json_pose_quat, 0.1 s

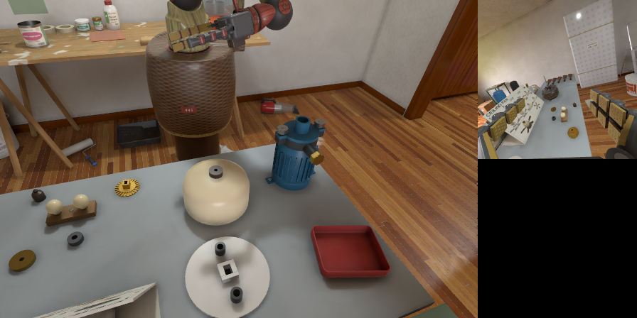R 484 34 373, 46 -88 -16, -87 -41 -27, 132. Base. Camera 1147 142 583, -76 5 -64, 4 100 3
{"arm": {"position": [0.484, 0.034, 0.373], "rotation": [0.257, 0.588, -0.481, 0.597], "gripper": 0.132}, "base": [0.000, 0.000, 0.000]}

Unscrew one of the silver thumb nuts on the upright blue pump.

{"arm": {"position": [0.491, 0.065, 0.361], "rotation": [0.128, 0.524, -0.606, 0.585], "gripper": 0.092}}
